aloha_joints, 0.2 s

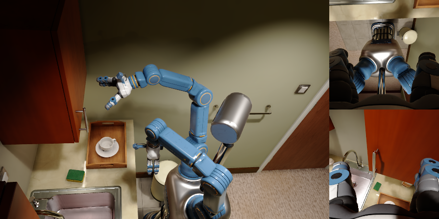R joints -24 -4 -8 74 -18 44 81, 510 -224 689, 93 18 -33, 22 -97 9, 115, tips 0 -72 116, 15 71 118, -16 71 117. L joints -65 16 -20 87 -9 93 136, 308 -34 451, 0 0 -100, 0 -100 0, 115, tips 0 72 116, 15 -71 117, -15 -71 117. Torso joints 267. Camera 472 614 1532, -18 -65 -74, -98 14 13
[-1.136, 0.273, -0.342, 1.520, -0.152, 1.617, 2.378, 1.00, 0.000, 0.072, 0.116, 0.015, -0.071, 0.117, -0.015, -0.071, 0.117, -0.421, -0.071, -0.132, 1.293, -0.315, 0.766, 1.408, 1.00, 0.000, -0.072, 0.116, 0.015, 0.071, 0.118, -0.016, 0.071, 0.117, 0.267]

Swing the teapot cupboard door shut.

done
